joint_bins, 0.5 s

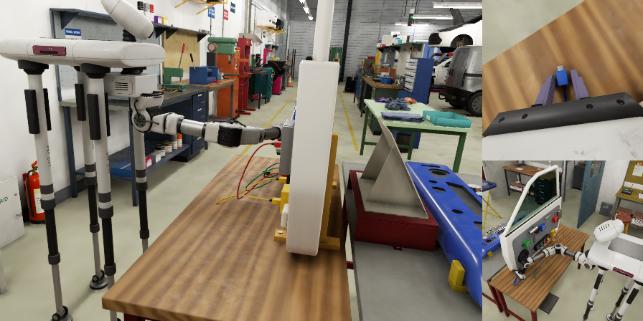R joints 13 86 -94 78 -90 49 -7, 822 387 19, 20 55 -81, 94 -33 0, 32. Torso joints 501. Base. Camera 911 -1401 546, -18 94 -28, 98 20 4

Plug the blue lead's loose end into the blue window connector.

128 128 128 128 129 128 128 0 128 128 128 128
